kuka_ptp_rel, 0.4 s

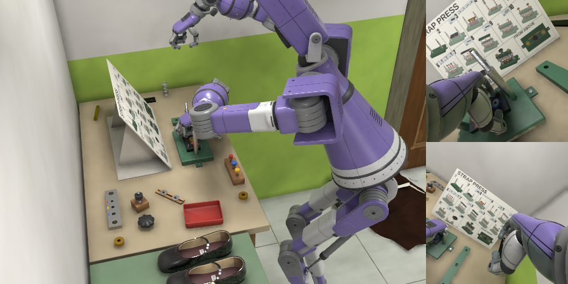R joints 116 55 -63 90 86 -79 4, 585 -241 301, 0 0 -100, 86 50 0, 18, tips 17 24 106, 17 71 108, 7 44 74, -10 40 66. L joints 104 4 -99 88 42 -97 118, 520 -55 33, 2 0 -100, -86 -50 -2, 20, tips 17 -22 106, 17 -72 107, 6 -43 73, -10 -40 65. Torso joints 406. Base. Camera -36 1410 1155, 24 -77 -59, -96 -28 -3

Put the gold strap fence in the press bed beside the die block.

R: PTP_REL {A1 0.07, A2 0.00, A3 0.03, A4 0.00, A5 0.02, A6 -0.05, A7 0.01}
L: PTP_REL {A1 3.86, A2 0.69, A3 2.11, A4 3.01, A5 3.56, A6 -2.96, A7 -0.56}
L: GRIP(20.3)
L: SET_ring({ring_x 0.0, ring_y -0.5, ring_z 0.9})
